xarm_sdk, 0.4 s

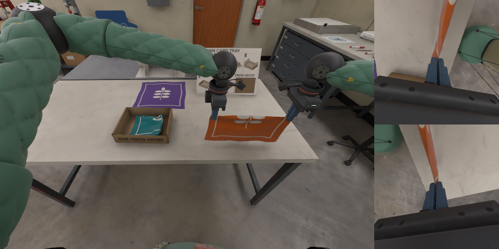R 582 -426 184, 0 0 -100, 100 -3 0, 2. L 593 -117 185, 0 0 -100, -100 3 0, 2. Base. Head 0 45. Camera 143 -5 589, 70 0 -71, 0 -100 0
right.set_servo_cartesian([581.5, -426.3, 184.4, -179.9, -0.1, 88.1])
right.set_gripper_position(16)
left.set_servo_cartesian([592.7, -117.2, 184.8, -179.9, -0.1, -91.9])
left.set_gripper_position(16)
base.move(0.0, 0.0, 0.0)
head.move(-0.1, 44.9)

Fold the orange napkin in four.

right.set_servo_cartesian([597.5, -426.5, 172.1, -175.5, -0.1, 88.1])
right.set_gripper_position(7)
left.set_servo_cartesian([607.9, -117.4, 172.8, -184.4, -0.2, -91.9])
left.set_gripper_position(12)
base.move(0.0, -0.1, 0.0)
head.move(-0.1, 44.8)
